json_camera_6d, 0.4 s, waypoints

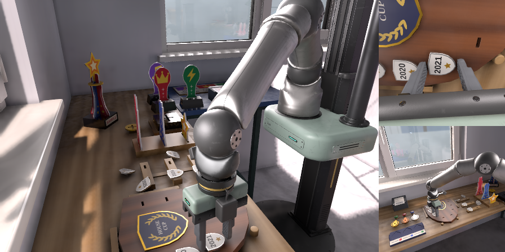R 49 216 525, 2 92 40, 89 -20 41, 49. Camera 444, -1 -92 -40
{"arm": {"position": [0.049, 0.216, 0.525], "rotation": [-0.459, -0.349, 0.817, 0.888, -0.198, 0.414], "gripper": 0.049}}

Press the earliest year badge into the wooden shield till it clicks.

{"arm": {"position": [0.049, 0.210, 0.525], "rotation": [-0.459, -0.353, 0.815, 0.888, -0.191, 0.418], "gripper": 0.014}}
